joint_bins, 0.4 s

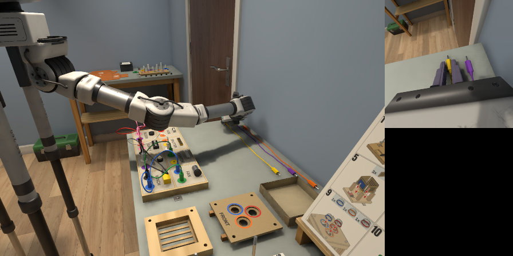R joints 29 67 -73 48 -67 76 -83, 898 110 815, -2 78 -62, 100 1 -1, 13. Torso joints 649. Base. Camera 455 -869 1285, 25 87 -43, 96 -28 -3

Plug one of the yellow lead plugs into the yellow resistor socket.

138 130 123 147 121 123 145 0 128 128 128 128
